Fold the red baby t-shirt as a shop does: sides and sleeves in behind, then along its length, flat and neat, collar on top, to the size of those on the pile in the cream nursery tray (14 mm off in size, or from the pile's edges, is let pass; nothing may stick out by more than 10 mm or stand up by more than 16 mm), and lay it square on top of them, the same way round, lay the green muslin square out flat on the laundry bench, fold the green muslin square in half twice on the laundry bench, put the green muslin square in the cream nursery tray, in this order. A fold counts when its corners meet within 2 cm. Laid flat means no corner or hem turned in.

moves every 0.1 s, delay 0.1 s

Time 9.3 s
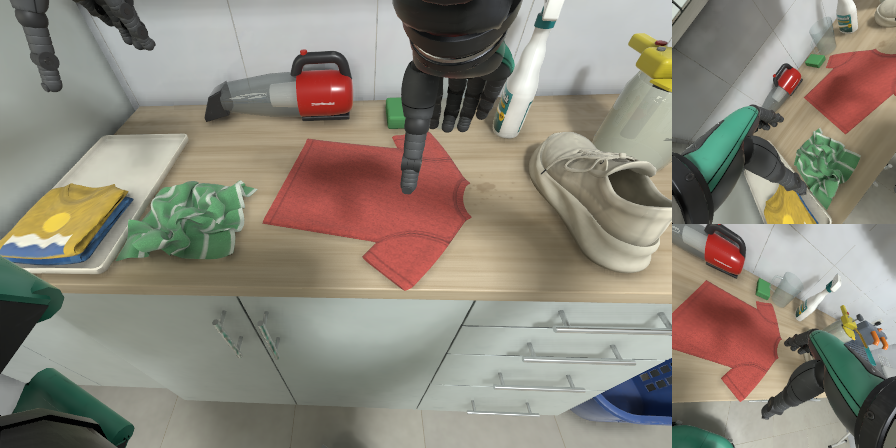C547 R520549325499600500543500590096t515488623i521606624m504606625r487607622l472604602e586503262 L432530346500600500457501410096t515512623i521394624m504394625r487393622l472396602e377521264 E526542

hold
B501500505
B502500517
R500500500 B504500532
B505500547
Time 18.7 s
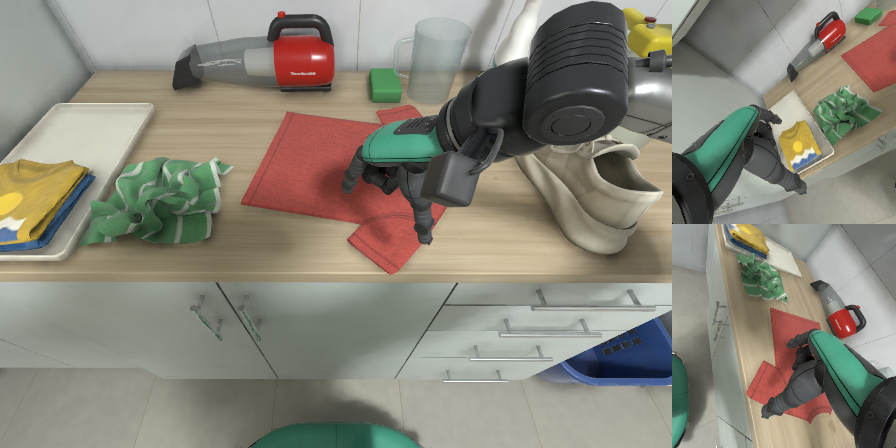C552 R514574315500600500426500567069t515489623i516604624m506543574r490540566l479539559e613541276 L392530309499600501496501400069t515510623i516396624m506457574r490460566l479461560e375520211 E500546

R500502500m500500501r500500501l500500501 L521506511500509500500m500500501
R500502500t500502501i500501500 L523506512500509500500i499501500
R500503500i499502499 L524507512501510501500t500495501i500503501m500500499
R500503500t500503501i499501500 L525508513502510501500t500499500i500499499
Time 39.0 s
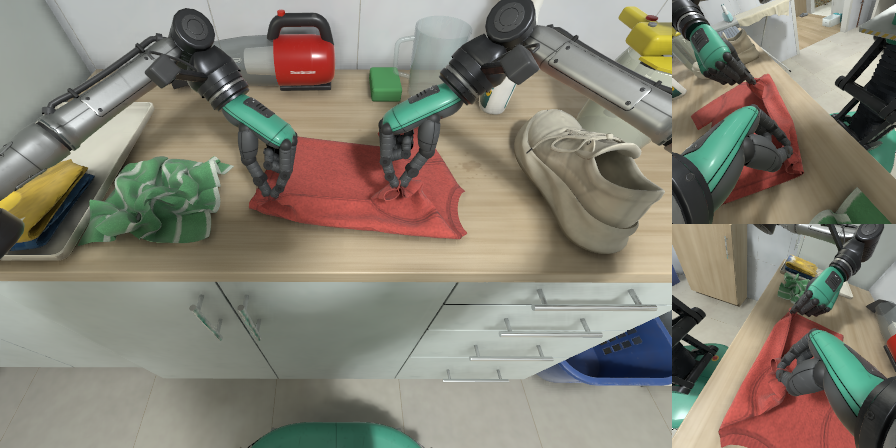C553 R523585339496594466401500511000t515542622i517555624m506545563r490543556l478542551e597550288 L473591339495592462401500514000t515459623i517447624m506455563r490457556l478458551e412556293 E500546

R501509507 L501503503498499500500
R501509507501498500500 L500503502498499500500
R501509506501497500500 L500503502
R501508505e494499504 L501502502499500501500
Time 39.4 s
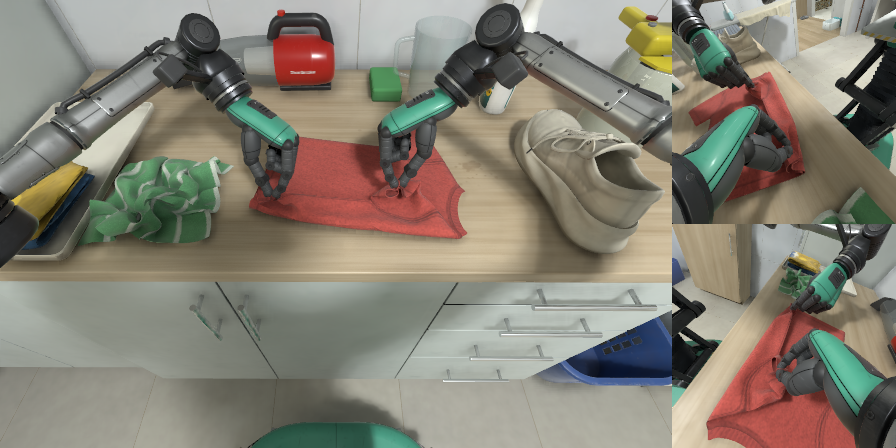C553 R524590343498594466400500507000t515542622i517555625m506545563r490543556l478542551e593551290 L474593341495591459401500513000t515459623i517447624m506455563r490457556l478458551e415556294 E500546

R501507505500498500500e495498503 L501502502498500501500
R500506504 L500502501
R500504502
L500500500500499500500
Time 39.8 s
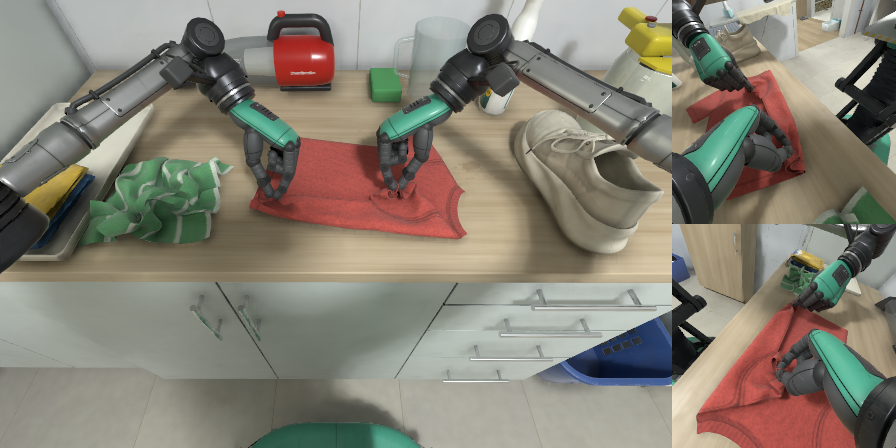C553 R524593345499594466400500504000t515542622i517555625m506545563r490543556l478542551e591551292 L474594341494590457401500513000t515459623i517447624m506455563r490457556l478458551e417556294 E500546

hold
hold
hold
R500496498 L500498499
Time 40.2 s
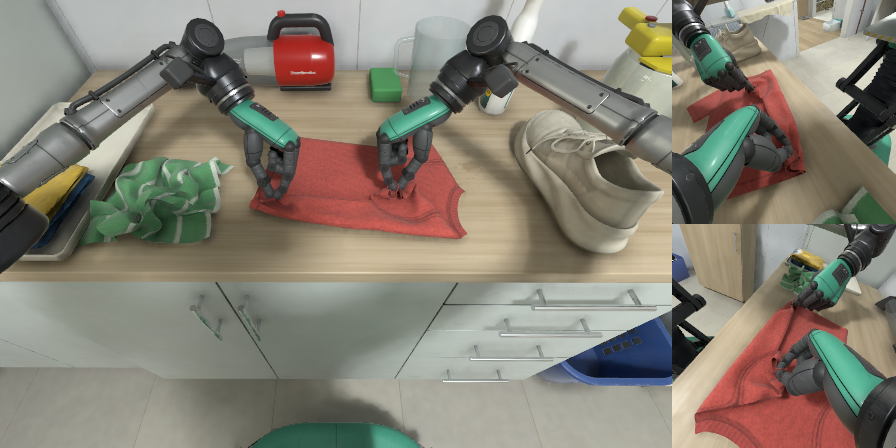C553 R524593345499594466400500504000t515542622i517555625m506545563r490543556l478542551e591551292 L474594341494590457401500512000t515459623i517447624m506455563r490457556l478458551e417556294 E500546

R500491497 L500496498501501499500
R500488495500501500500 L499495498502501499500
R500488494 L499495497502500500500
R499488493500501500500 L499495496502500500500
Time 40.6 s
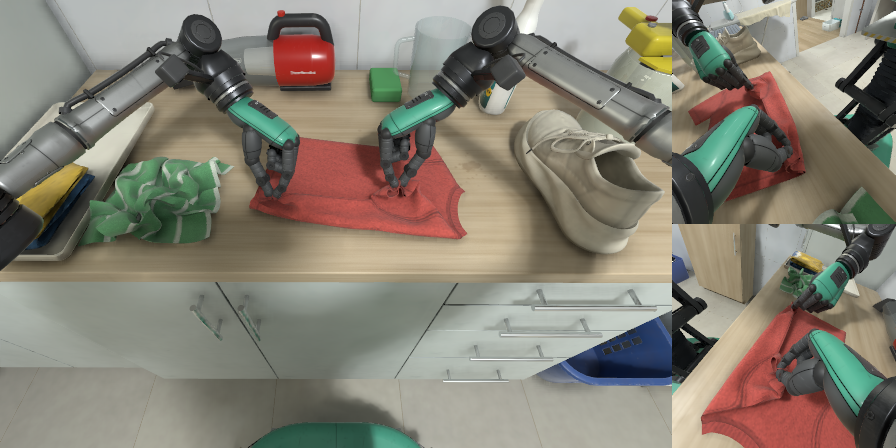C553 R524590344498594466400500505000t515542622i517555625m506545563r490543556l478542551e592550291 L474593341495591458401500513000t515459623i517447624m506455563r490457556l478458551e416556294 E500546

R499488492500502500500 L499495496502500500500
R499488491 L499496496502500499500
R499489489499502500500 L499496495502500499500
R499490487 L499496494503501500500
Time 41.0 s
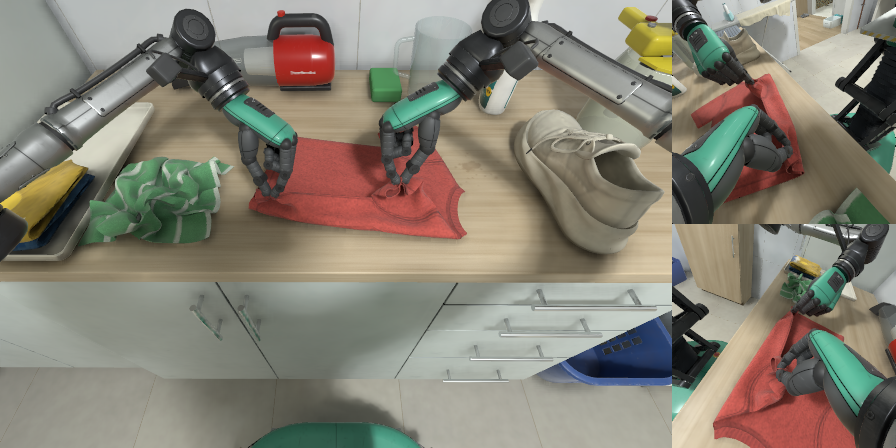C553 R524585340498594466400500507000t515542622i517555625m506545563r490543556l478542551e595549290 L473591339495592461401500513000t515459623i517447624m506455563r490457556l478458551e413556293 E500546

R499492486500502500500 L499496493503501500500
R499494485500502501500 L499498493503500499500
R498496483499502501500 L499499492503500499500
R497498478499503500500 L498500490503501500500
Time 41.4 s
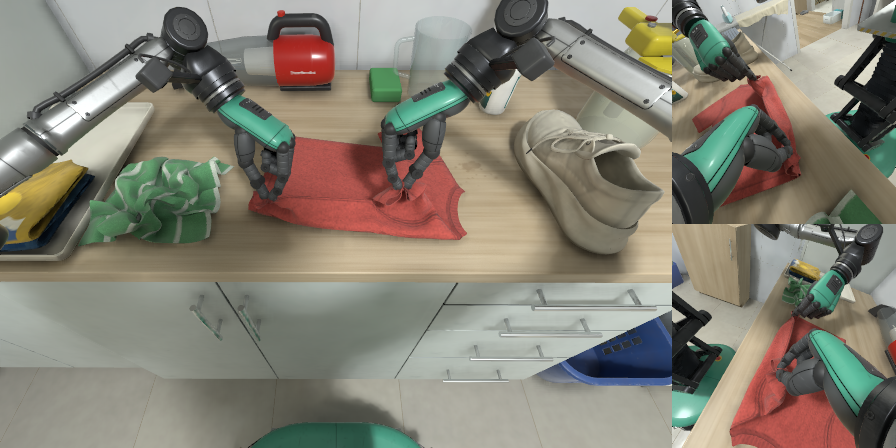C553 R523582334496594466401500510000t515542622i517555625m506545563r490543556l478542551e600549286 L473590337496594466401500513000t515459623i517447624m506455563r490457556l478458551e409556290 E500546

R497500473499504500500e517497485 L497501487503501500500
R496500469498505500500 L497502485503500499500
R496500468498505501500 L497502484503500499500
R497501472498505501500 L497502486503501499500e487499490
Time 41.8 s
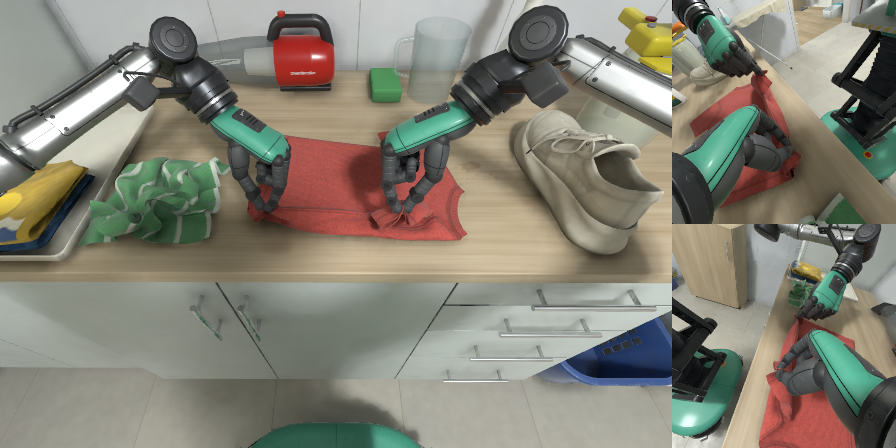C552 R522582322494593465401500517000t514542622i517555625m506545563r490543556l478542551e607548280 L472591331496595471401500514000t515459623i517447624m506455563r490457556l478458551e403557286 E500546

R498501480498504500500 L498501490502501499500
R499501492497501500500 L500501496499500500500
R501501503495498501500 L500501502495499501500
R502502512494496501500 L501500506493499501500
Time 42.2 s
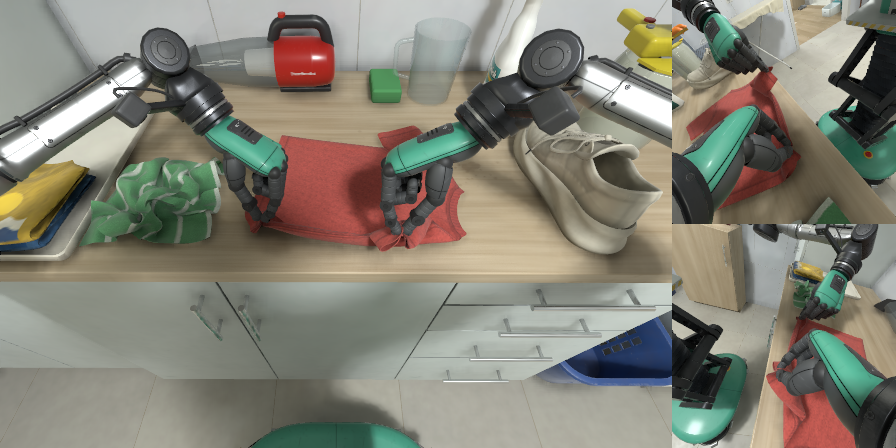C552 R521582315492592462402500520000t514542622i517555625m506545563r490543556l478542551e611548276 L471592328496596471401500515000t515459623i517447624m506455563r490457556l478458551e400557283 E500546

R503502516494496501500 L501500508493499501500
R504502518494496501500 L501500509493499501500
R505502520495495501500 L502500509493499501500
R505502520495495501500 L502500509493499501500
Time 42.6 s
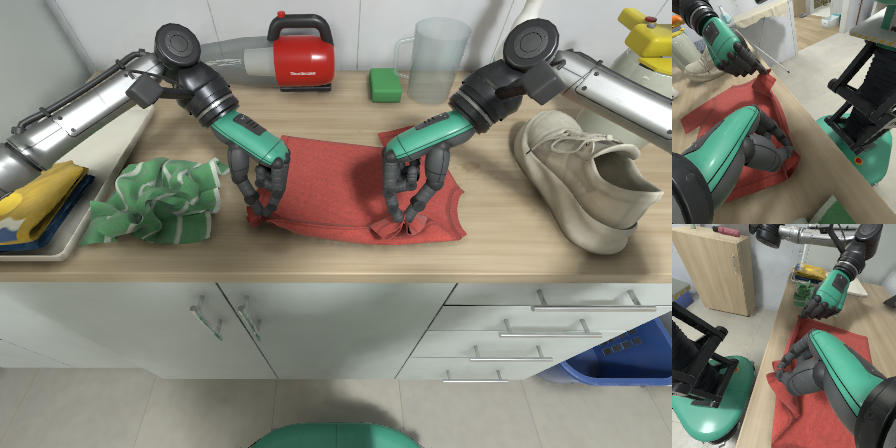C552 R523583322493588453401500514000t514542622i517555625m506545563r490543556l478542551e606550281 L472592331495592461401500513000t515459623i517447624m506455563r490457556l478458551e404557287 E500546

R504503518495496500500 L502500509493499501500
R503504516495496500500 L502500508494499501500
R502505514496497500500 L501501506495499501500
R502506512497497500500 L501502505495499501500
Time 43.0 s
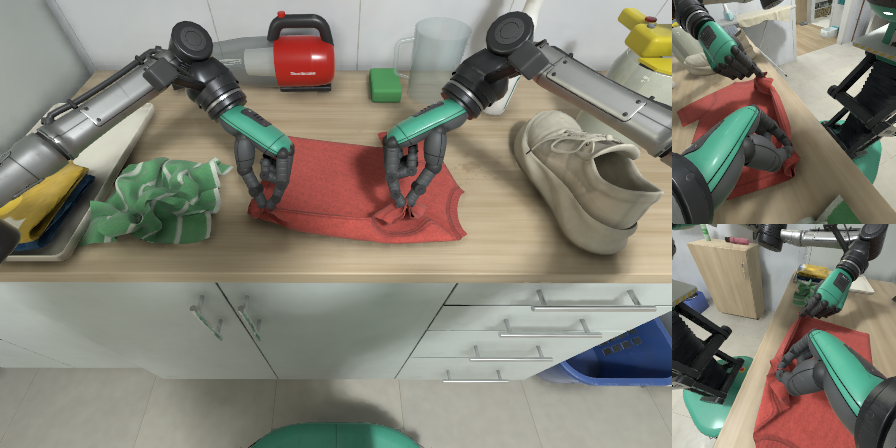C552 R524584330496584446400500508000t514542622i517555625m506545563r490543556l478542551e598552287 L472592334495587452401501512000t515459623i517447624m506455563r490457556l478458551e411557291 E500546

R502507511497497500500 L501502505494499501500
R502508511496497500500 L501502505494499501500
R502508510496497500500 L501503505495499501500
R501509509497498500500 L501504504496500501500
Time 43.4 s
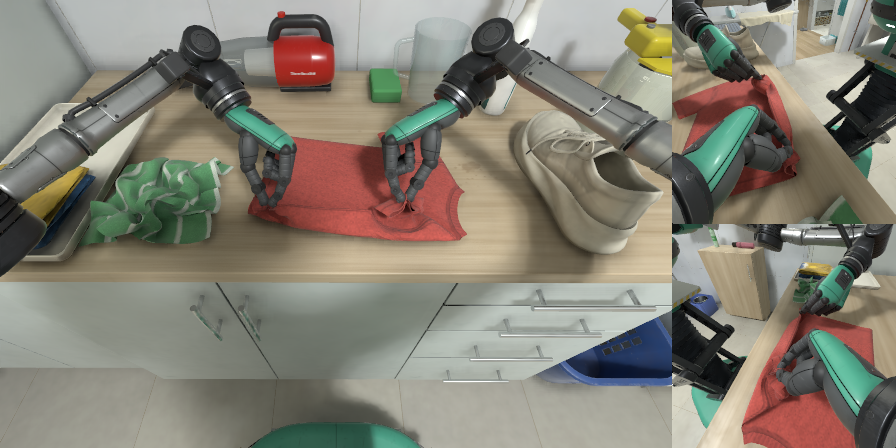C552 R525588334498581441400500503000t514542622i517555624m506545563r490543556l478542551e591552291 L473593336495583444400500510000t515459623i517447624m506455563r490457556l478458551e416557294 E500546

R501509508498498500500 L501503504496500501500
R501509507498497499500 L500503504496499501500
R501509507498498499500 L501503503496499500500
R501508506498498500500 L500503503497500500500
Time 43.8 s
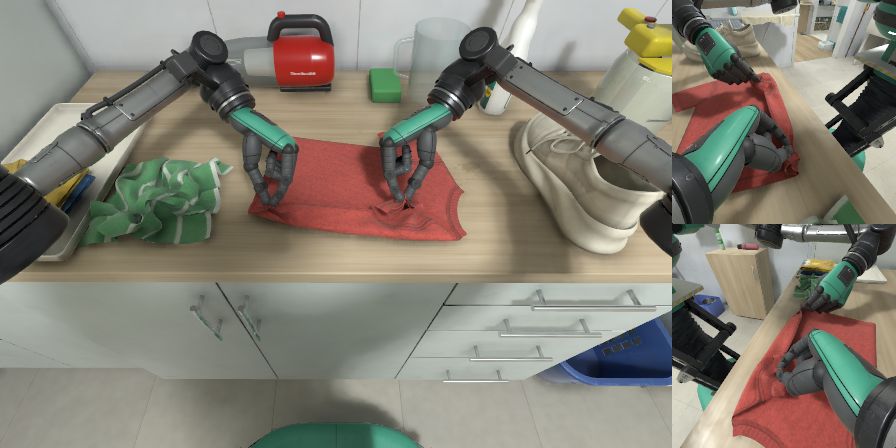C552 R526592338500578437400500500000t514542622i517555624m506545563r490543556l478542551e584553295 L473594338494579439400500509000t515459623i517447624m506455563r490457556l478458551e420556296 E500546

R501507505498498500500 L501502503497500501500
hold
hold
L499500499
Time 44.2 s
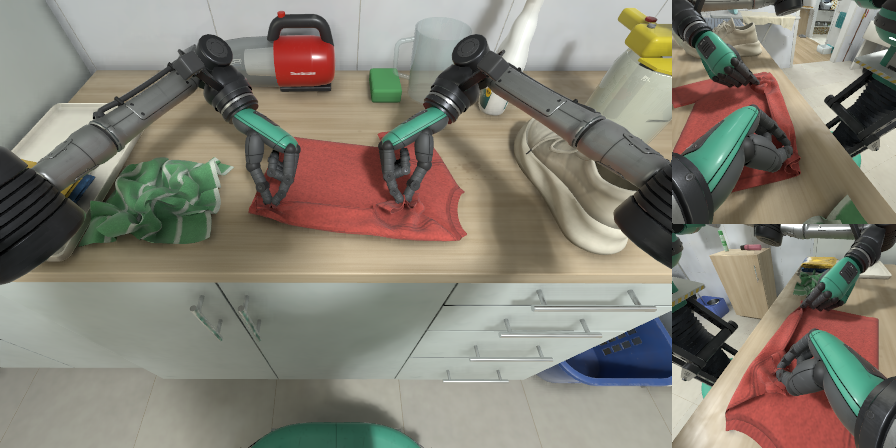C552 R526594340501576436400500498000t514542622i517555624m506545563r490543556l478542551e579553297 L473595339494577436400500509000t515459623i517447624m506455563r490457556l478458551e424556297 E500546

hold
hold
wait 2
R499499500
hold
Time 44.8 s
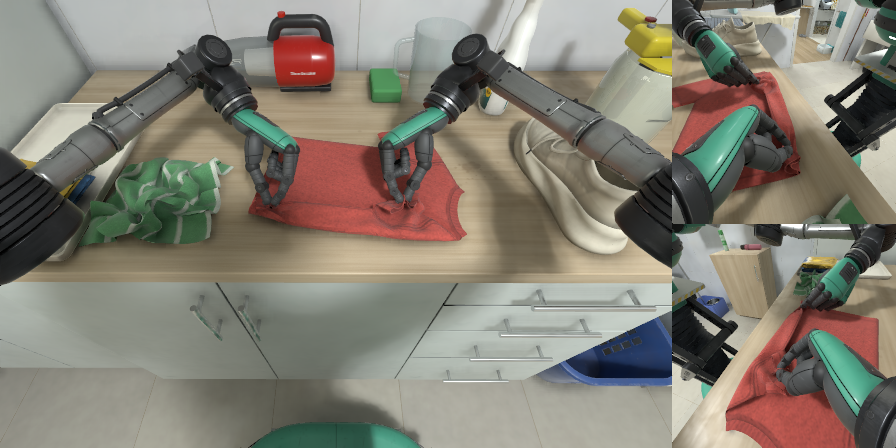C552 R526594340501577436400500498000t514542622i517555625m506545563r490543556l478542551e579553297 L473595339494577436400500509000t515459623i517447624m506455563r490457556l478458551e424556297 E500546

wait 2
Rt506532482i507465479m500499501r500500501l500500501 Lt505466481i507532480m500500501r499500501l500500501
R501500500t504519492i504478490m500498504r500499504 Lt503480491i504520491m500501505r499501502l501501504
Rt501499500i500498499m500500506r500498508l501498505 Lt501500500i500501500m500501510r500502505l501502506
R500500501t501492502i499506501m500499507r500499505l501497507 L500500501t500507502i499493502m500500507r500503508l501502507
Rt501490502i499508501 Lt500510501i499490501m500500503l500501503
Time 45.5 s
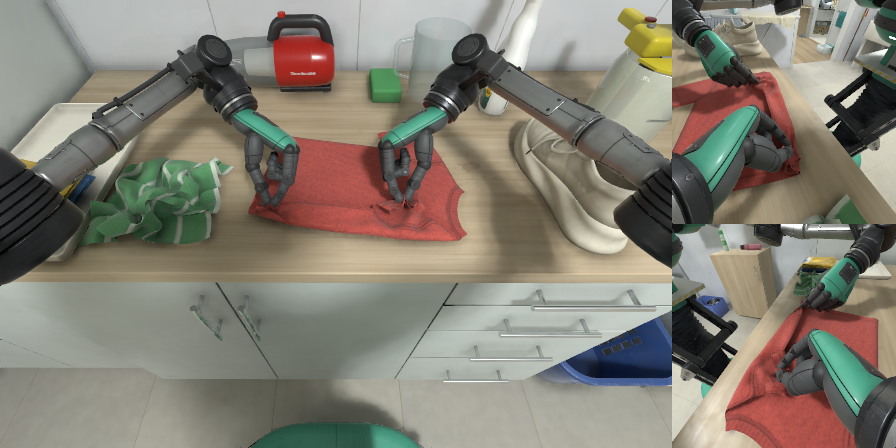C552 R526594340501577436400500498000t514541623i516555625m506544566r490541560l478541553e579553297 L473595339494577436400500509000t515460623i517446624m507457567r490458558l479459554e424556297 E500546

R500499501t501488502i499510501m500500502r500500502l500499504 L501499501t499511501i498489501m500500502r500501505l500500502
R501499502t500493501i499506500m500500502 L501499501t499505500i499495500m500500502l500500502
R501499502t500495500i499504500m500500503r500500502 L500499501t500504500i500496500
R500499502r500500502 L500500501t500504500i500496500m500500502
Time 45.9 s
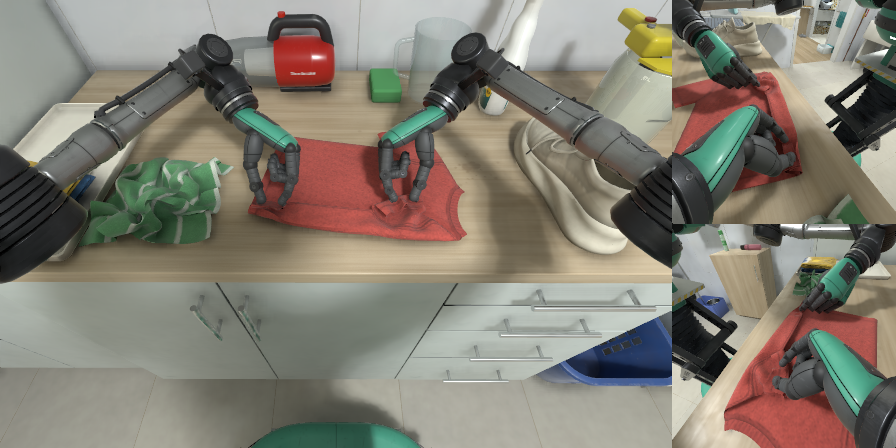C552 R526594340501577436400500498009t515530625i515564626m506544571r490541564l479539559e578553297 L473595339494577436400500509009t515470624i515436625m507456572r490460565l478460558e425556297 E500546

R500499502t500496500i500504500m500500502 L500500502t500505500i500495500l500501500
R501500503t500497500 L501499502t500504500i499496500
R501500503t500495500i500506500r500499501 Lt500505500i499495500
R500499503501501500500 L501499502501500499500i500497500
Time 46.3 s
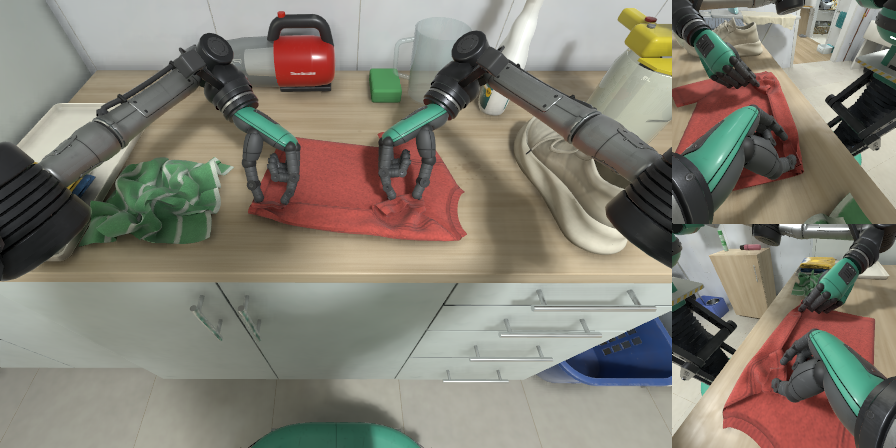C552 R526594342501577436400500498014t515526625i515567626m506544574r490541565l479539559e577552298 L473595340494577436400500509015t515475624i515432625m507456574r490460566l478461559e426555298 E500546

R501498503503501500500 L500498503502500499500l501500500
R501497503504501500500 L500497503503500500500
R501496504505501500500 L501496503504500500500
R502495506505502500500e506494500 L501495505504500500500
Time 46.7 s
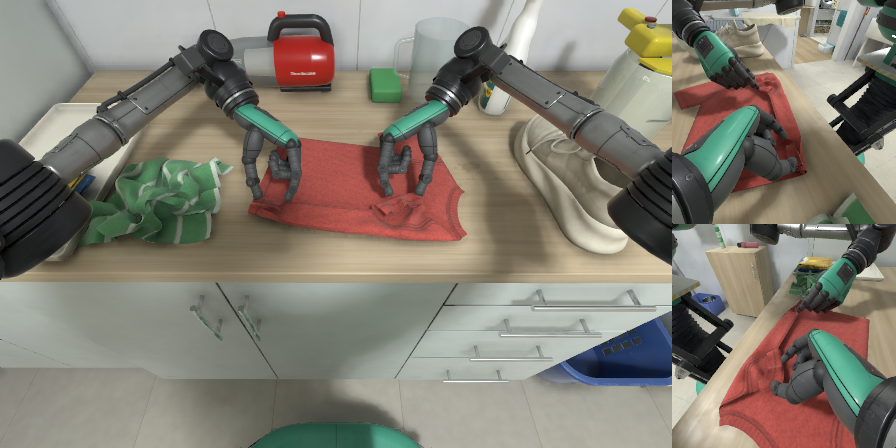C552 R527593343501579438400500499020t515523624i515572626m506544574r490540566l479539559e578552298 L474594341495578438400500509020t515478624i515429625m507456574r490460566l479461559e426555298 E500546

R502495507505502500500e506493500 L501495506504500500500
R502494508504501500500 L502494506504500499500
R502493508504501500500 L502493507504500499500
R502492509505502500500 L501492508504500500500
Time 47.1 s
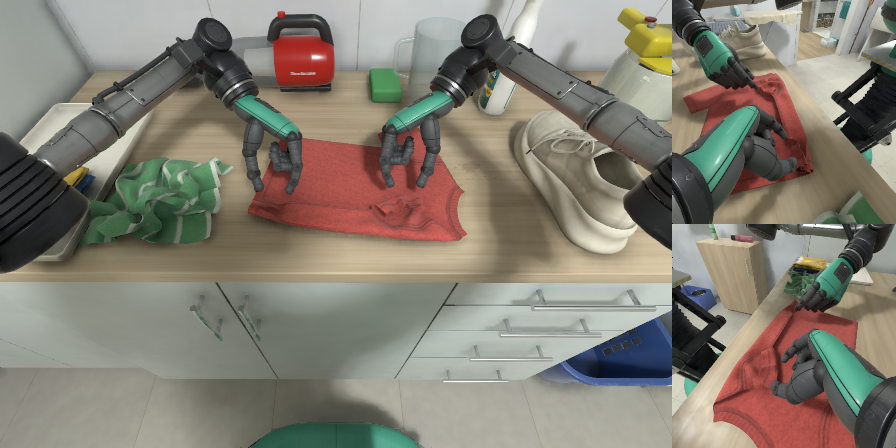C552 R527591346499583444400500502020t515523624i515572626m506544574r490540566l479539559e579549298 L474592344495582443400500509020t515478624i515429625m507456574r490460566l479461559e426553299 E500546

R502492509505502500500 L501492508504500500500
R502492509505501500500 L502492508504500500500
R502491510505501500500 L502492508504500500500
R502493508503501500500 L502493507503500499500
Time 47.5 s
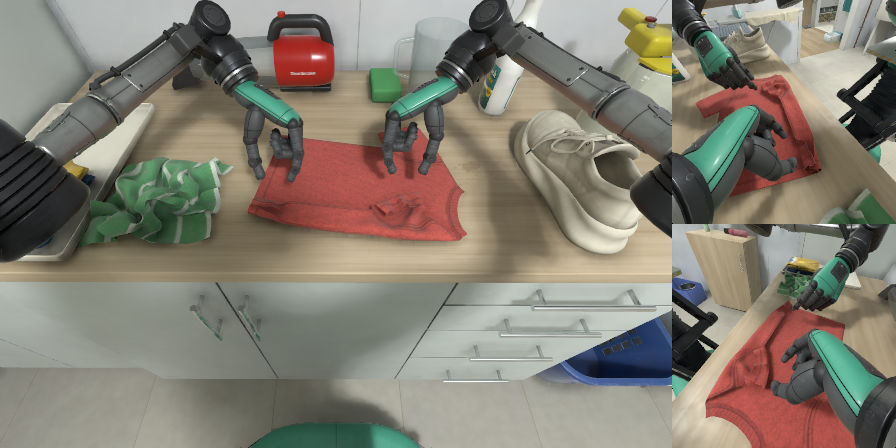C552 R528588351498587450400500504020t515523624i515572626m506544574r490540566l479539559e580547298 L475589348495585448400500509020t515478624i515429625m507456574r490460566l479461559e428550300 E500546

R501496504 L501496503
hold
hold
hold
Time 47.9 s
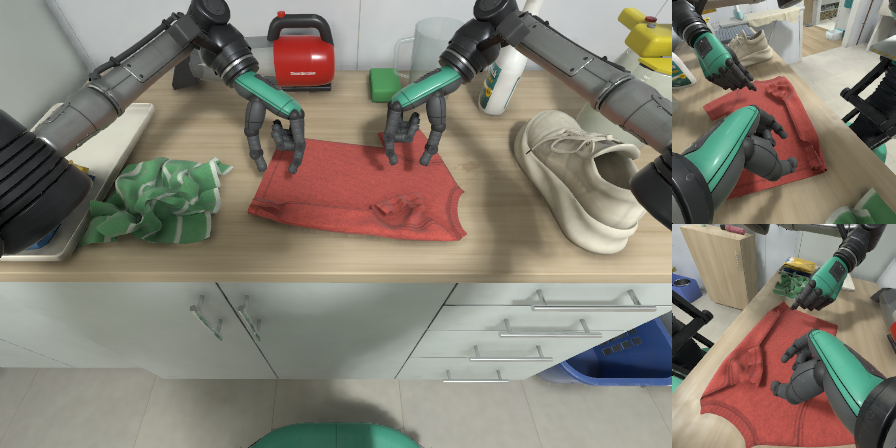C552 R529586353498588453400500505020t515523624i515572626m506544574r490540566l479539559e579546299 L475587350496586450400500509020t515478624i515429625m507456574r490460566l479461559e429549300 E500546

hold
R499500495503499500500i500499500 L498500497503500500500t501499500
R498500489506498500500 L496500493506501499500t501498500i500502500
R498499484507497501500 L495499489508501499500t501493499i501506499m500500499e471505490
R499499482507496501500t500502500i500498500 L495498488509501499500t500498500i500501500m499500500
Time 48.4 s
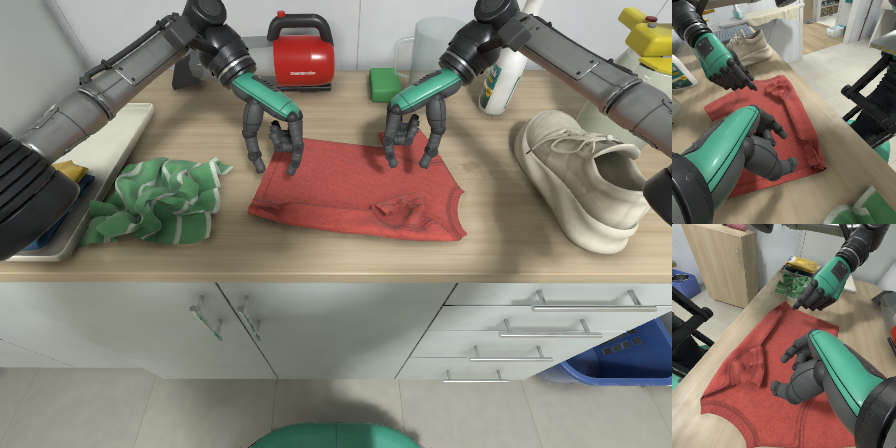C553 R528586351499590457400500503020t515522624i515571626m506544574r490540566l479539559e583547297 L475588348496589454400500509020t515477624i515429625m507456574r490460566l479461559e424551299 E500546

R499500481508496501500i500499500 L495499487510502498500t500495499i500505499
R498500481509496501500t500501500i500498500 L495499487511502498500t501486496i502514496m500500497r500500497l500499498
R498500481509495501500t500501500e521500486 L495499487512502498500t500501500i499500500m500500501r500499500l500500501
R498499481510495501500 L495500487513502497500t501491498i501508498m500500499r500500499l500500499
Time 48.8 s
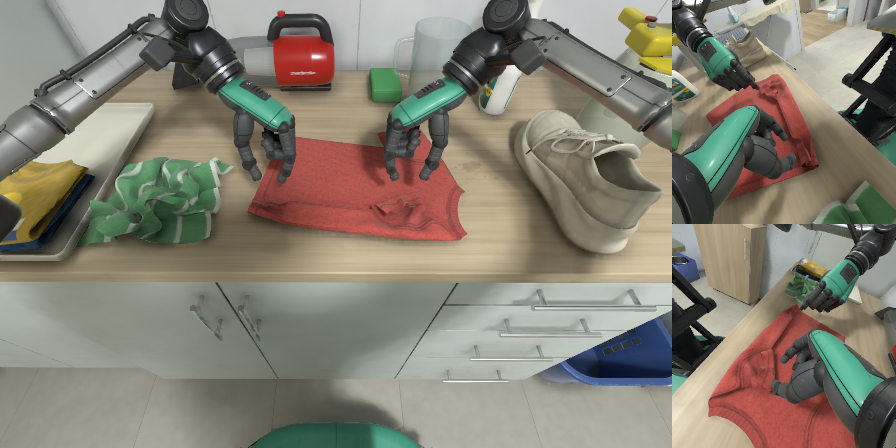C553 R528587343500595468400499497018t515524624i515570626m506544574r490540566l479539559e593549291 L472587344496595468401500512009t516470623i516436624m506456573r490460565l479461559e411553293 E500546

R498500482510495501500t500501500i500499500 L495500487513502497500t499506503i498493503m500500502r500500502l500500501
R499501483510495501500t500502500i500498500 L495499487513502498500t500499500i500501500r500500501
R500501486511494501500t500505499i500494499r500500499 L496500489513503498500t501487496i502513496m500500498r500500498l500500499
R500502488511494501500t500502500i500498500r500501500 L497500490513503497500t500499501i500502501m500500501r500500501l500500501
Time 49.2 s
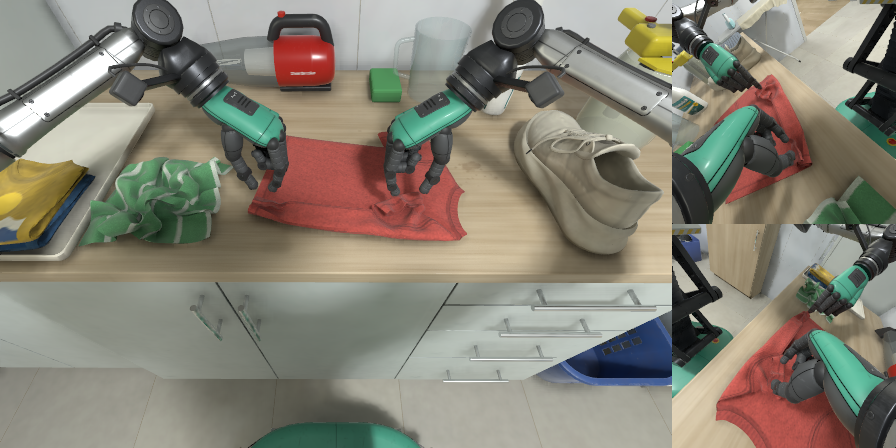C552 R527587336501599484401499489016t515525625i515569626m506544574r490540566l479539559e601549285 L470588339499599489401500515007t516469624i516437625m506457574r490460566l479461559e401554285 E500546

R500502490510495501500t500505499i500495499r500500499 L497500491512502498500t500495499i500503499m500500499r500500499l501500500
R501502492508496501500t500499500i500501500r500500501 L497501492510501498500t499508503i498492503m500500502r500500501
R501504494t500499500 L498503494506501499500t499504501i499496501
R501506496501499500500 L498506495m500500501r500500501
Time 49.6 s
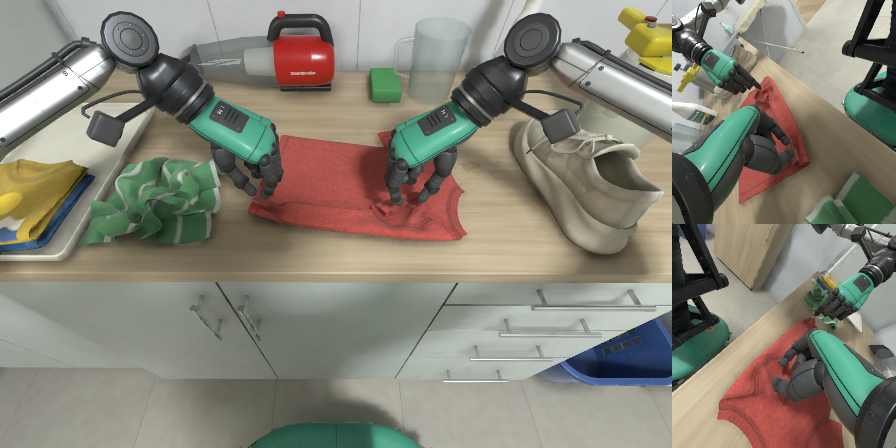C552 R527588333500600499402500481010t515529624i515564625m506544574r490540566l479539559e606549280 L469588336501600507402500518000t516463623i516442624m506456573r490460565l479461559e393555278 E500546

R501508498 L499508496l500500501
R501508498 L499509497
R501508498 L499509497
R501508498r500500499 L500509497
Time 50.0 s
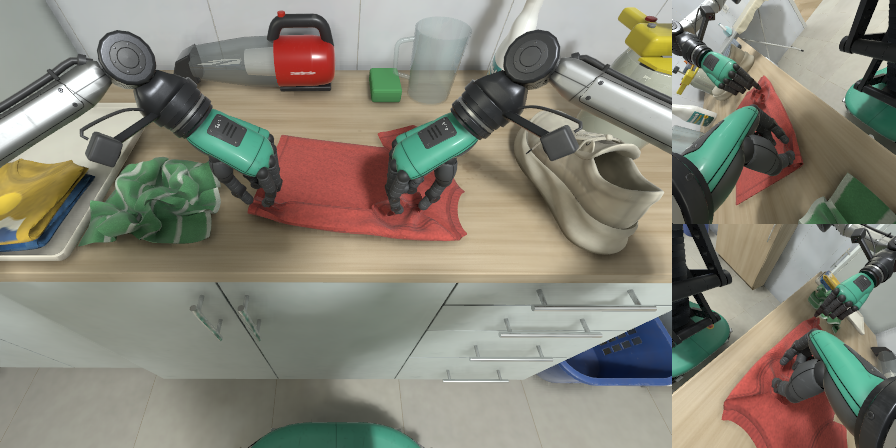C553 R528591331500600500402500481012t515527624i515566625m506544574r490540567l479539559e607550279 L469591334501600509402500519005t515467624i516439625m506456574r490460566l479461560e392556276 E500546

R501508499 L500508498
R501507499 L500506499
L500504500
hold
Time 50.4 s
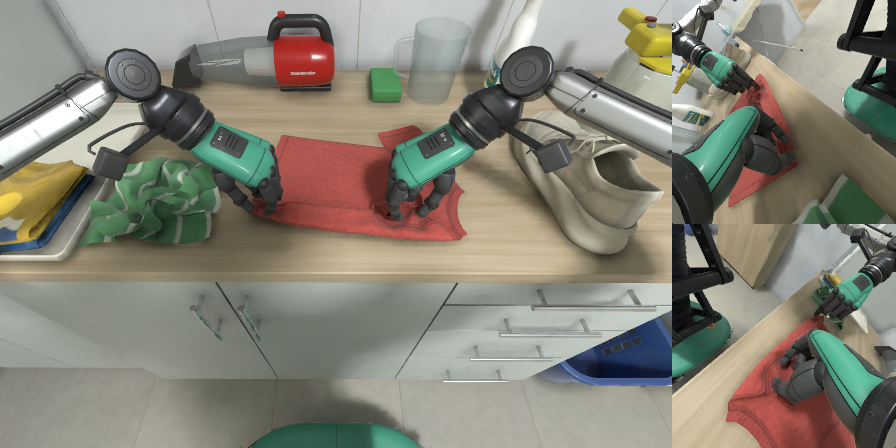C552 R528595331500600500402500481013t515527624i515566625m506544574r490540566l479539559e608551278 L469595333501600508402500519005t515467624i516439625m506456574r490460566l479461560e391557275 E500546

hold
hold
R499501502 L501500501
R499502503 L501501503
R498502504 L501502505
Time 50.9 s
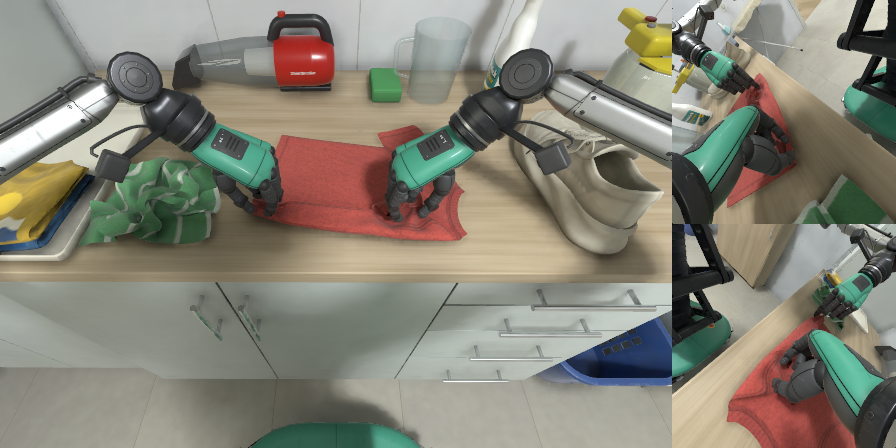C552 R528595331500600500402500481013t515527624i515566625m506544574r490540566l479539559e607552278 L469595334501600508402500519005t515467624i516439625m506456574r490460566l479461560e391557275 E500546

R498502504 L501502505
R498502504 L501502505
R498501504 L501501505
R498500505 L501501505
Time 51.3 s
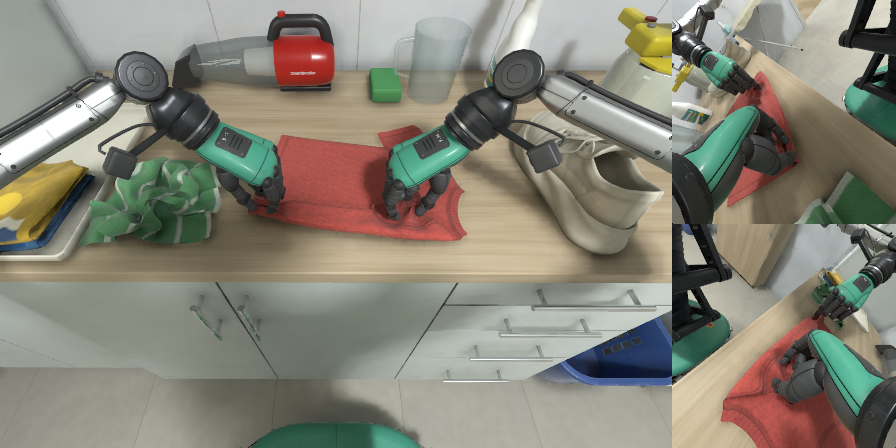C552 R527596333500600500402500481013t515527624i515566625m506544574r490540566l479539559e606552279 L469596336501600508402500519005t515467624i516439625m506456574r490460566l479461560e393558276 E500546

R498500506 L501501505
R498500506 L501500506
R498500506e497497504 L501500506
R498500507 L501501506
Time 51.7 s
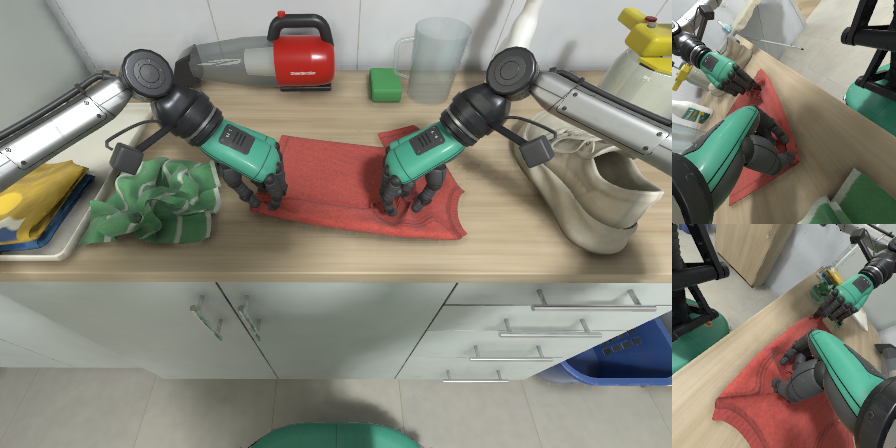C552 R526596335500600500402500481013t515527624i515566625m506544574r490540566l479539559e604553281 L470597338502600508402500519005t515467624i516439625m506456574r490460566l479461560e395558278 E500546

R497500507 L502501506
R497500507 L502500506
R497500507 L501500506e502497504
R497500508 L501500506
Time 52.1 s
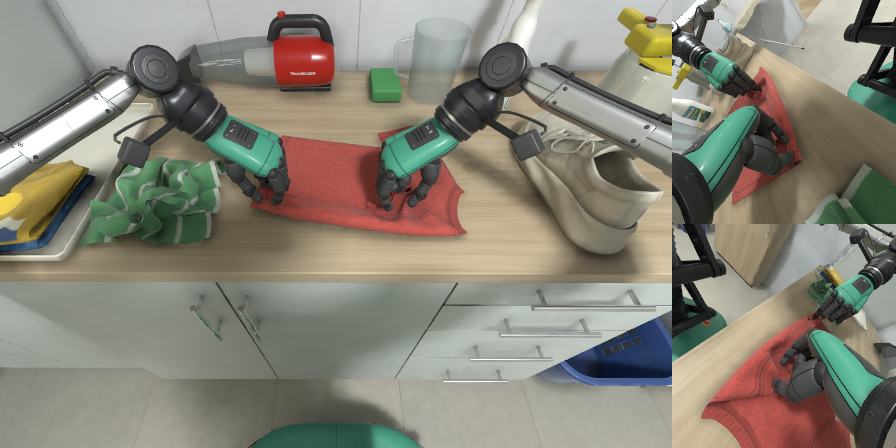C552 R525597338500600500402500481013t515527624i515566625m506544574r490540566l479539559e602552283 L470597341501600508402500519005t515467624i516439625m506456574r490460566l479461560e396559280 E500546

R497500508 L501500507
hold
hold
hold
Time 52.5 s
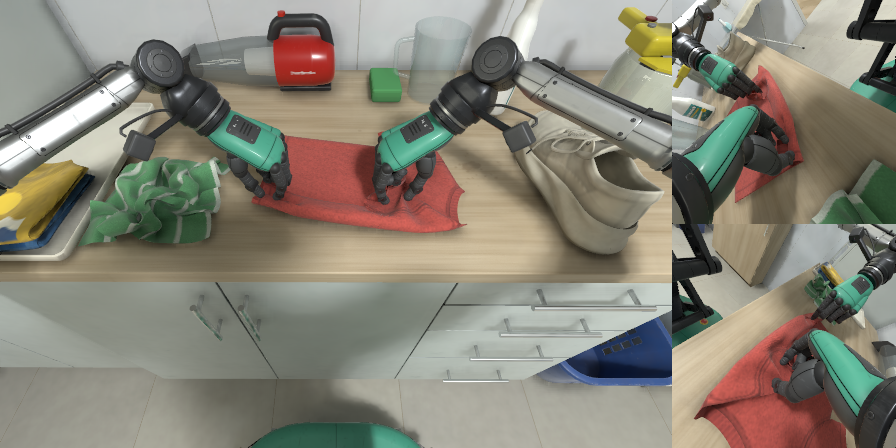C553 R524597341500600500402500481013t515527624i515566625m506544574r490540566l479539559e600552285 L471597343502600508402500519005t515467624i516439625m506456574r490460566l479461560e398558281 E500546

hold
hold
hold
R500500499 L500500499
R501500497 L499500497
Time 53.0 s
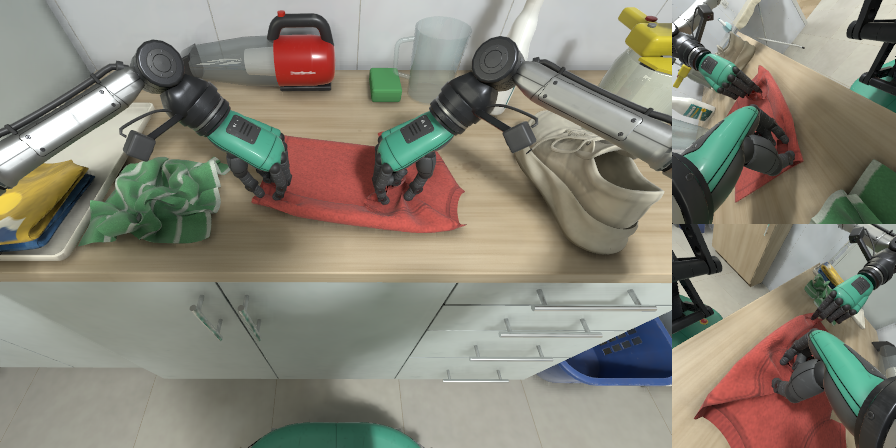C553 R524597341500600500402500481013t515527624i515566625m506544574r490540566l479539559e600552285 L471597343501600508402500519005t515467624i516439625m506456574r490460566l479461560e398558281 E500546

R502499495 L499499495
R502499494 L499499494
R502500494 L499500494
R502500494 L499500494
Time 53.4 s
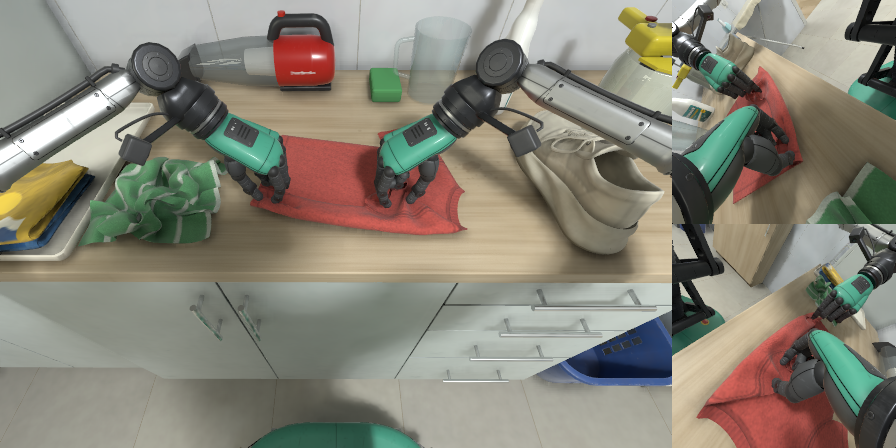C552 R525597339500600500402500481013t515527624i515566625m506544574r490540566l479539559e601552284 L470597341501600508402500519005t515467624i516439625m506456574r490460566l479461560e396558280 E500546

R503500494 L499500493
R503500493 L499500493
R502500492 L498499493
R502499493 L498499493t500501501
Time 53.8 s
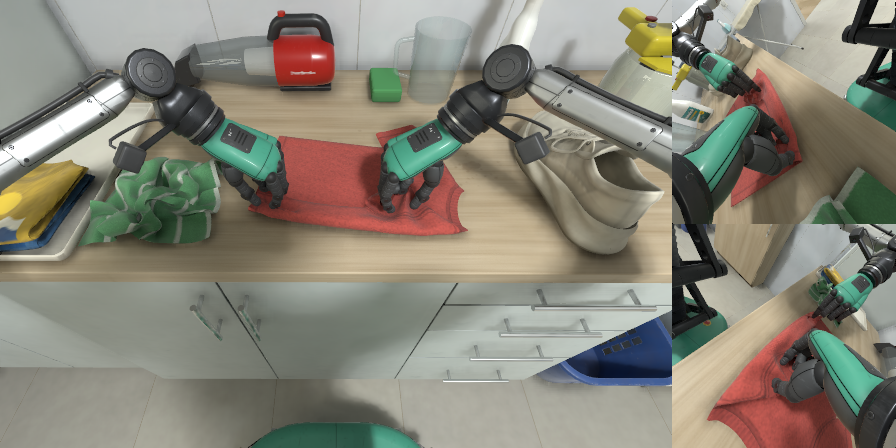C553 R526597336500600500402500481013t515527624i515566625m506544574r490540566l479539559e603552282 L470597338501600509402500519005t515467624i516439625m506456574r490460566l479461560e395558278 E500546

R503499494 L499500493
R503500493 L499500493
R502500493 L499500494
R502499495 L499500494
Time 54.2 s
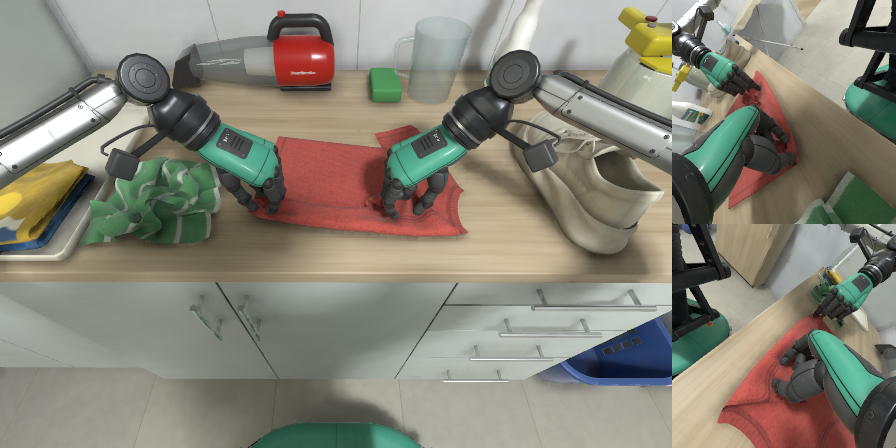C553 R527597333500600500402500481013t515527624i515566625m506544574r490540566l479539559e606552280 L469597335501600509402500519006t515468625i516439625m506456574r490460566l479461560e393558276 E500546

R502499496 L499500495
R501500496 L499500496
hold
R500500499
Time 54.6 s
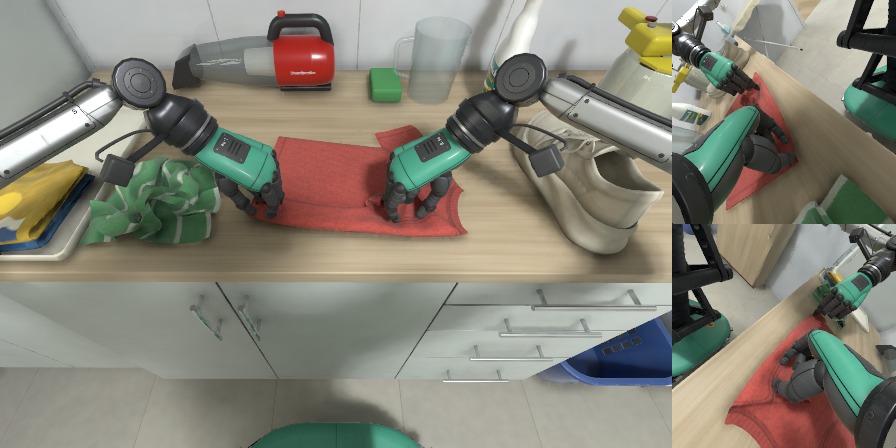C552 R528597332500600500402500481013t515527624i515566625m506544574r490540566l479539559e607552279 L469597333501600509402500519006t515468625i516439625m506456574r490460566l479461560e391557275 E500546

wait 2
R500496500 L500497500
R500493500 L500494500
R500491499 L500492500
R501490500 L499491500
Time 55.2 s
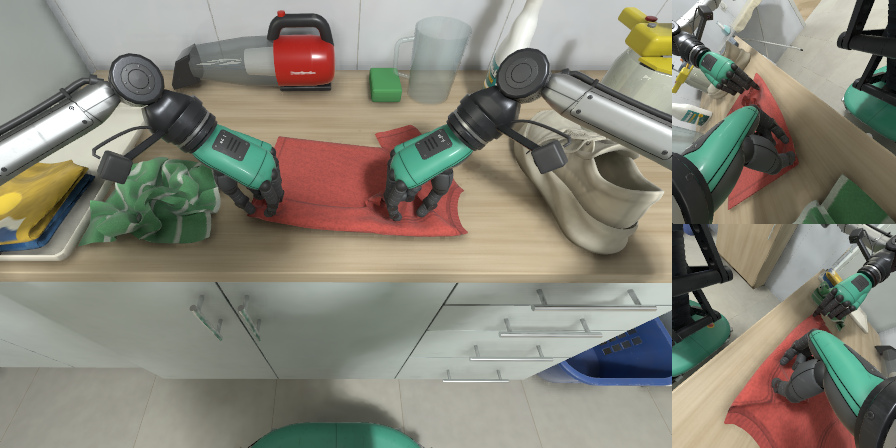C553 R528595331500600500402500481013t515527624i515566625m506544574r490540566l479539559e607552279 L469595333501600508402500519006t515468625i516439625m506456574r490460566l479461560e391557275 E500546

R501489500 L499490501
R500489501 L499490503
R500490502498502500500 L499490504498499500500
R501490503496504500500t500499500i500501500e499493504 L500490505495499501500t500501499i499498500
